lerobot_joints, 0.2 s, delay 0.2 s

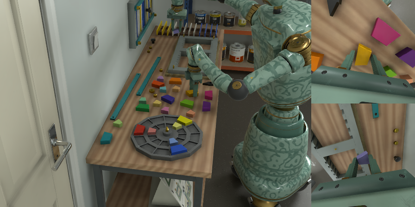R joints 131 77 -112 90 -124 116 -94, 490 -511 152, 0 -2 -100, 92 -38 1, 32. L joints 74 9 -64 89 110 -137 -58, 515 17 22, 0 0 -100, -4 100 0, 49. Torso joints 206. Base. Camera 969 1608 973, -14 -84 -53, -99 17 -1
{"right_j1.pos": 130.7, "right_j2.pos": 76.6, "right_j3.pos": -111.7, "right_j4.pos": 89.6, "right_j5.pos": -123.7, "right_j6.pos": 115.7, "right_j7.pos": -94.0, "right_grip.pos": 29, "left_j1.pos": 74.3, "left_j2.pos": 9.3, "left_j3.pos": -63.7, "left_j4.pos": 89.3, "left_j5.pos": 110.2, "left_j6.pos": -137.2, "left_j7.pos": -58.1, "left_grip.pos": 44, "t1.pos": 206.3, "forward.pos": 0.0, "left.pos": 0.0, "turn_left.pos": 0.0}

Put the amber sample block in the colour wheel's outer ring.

{"right_j1.pos": 130.7, "right_j2.pos": 76.6, "right_j3.pos": -111.7, "right_j4.pos": 89.7, "right_j5.pos": -123.7, "right_j6.pos": 115.7, "right_j7.pos": -94.0, "right_grip.pos": 17, "left_j1.pos": 74.1, "left_j2.pos": 9.3, "left_j3.pos": -63.7, "left_j4.pos": 89.3, "left_j5.pos": 110.0, "left_j6.pos": -137.1, "left_j7.pos": -58.2, "left_grip.pos": 22, "t1.pos": 206.3, "forward.pos": 0.0, "left.pos": 0.0, "turn_left.pos": 0.0}
